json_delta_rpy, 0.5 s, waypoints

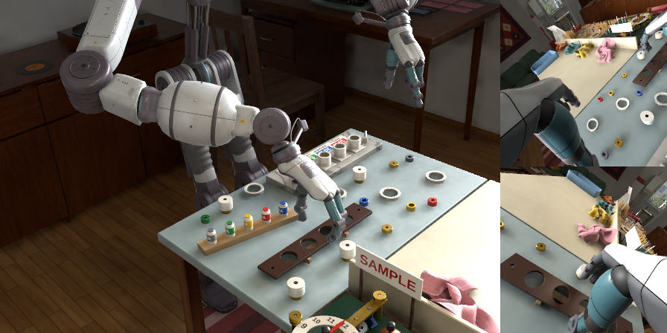R 745 -315 843, 0 0 -100, 100 1 0, 79, tips 22 9 154, 30 109 155, 6 109 154. L 663 120 1001, 0 0 -100, -94 35 0, 86, tips 21 14 152, 22 -130 153, 8 -55 93. Base. Camera 1504 -1176 1673, -65 57 -51, 68 73 -6

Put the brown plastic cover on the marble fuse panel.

{"right": {"position": {"x": 0.4, "y": 0.3, "z": -10.1}, "rotation": {"roll": -0.1, "pitch": -0.2, "yaw": -0.1}, "grip": 0.70, "thumb": {"thumb_x": -0.2, "thumb_y": -4.7, "thumb_z": 0.0}, "index": {"index_x": 0.1, "index_y": 1.2, "index_z": 0.1}, "middle": {"middle_x": 0.0, "middle_y": 2.3, "middle_z": 0.0}}, "left": {"position": {"x": -0.2, "y": 0.4, "z": 0.8}, "thumb": {"thumb_x": -0.1, "thumb_y": -0.4, "thumb_z": 0.1}, "index": {"index_x": -0.1, "index_y": 0.0, "index_z": 0.0}, "middle": {"middle_x": 0.3, "middle_y": 0.0, "middle_z": 0.7}}, "base": {"forward": -0.4, "left": 0.4, "turn_left": 0.0}}
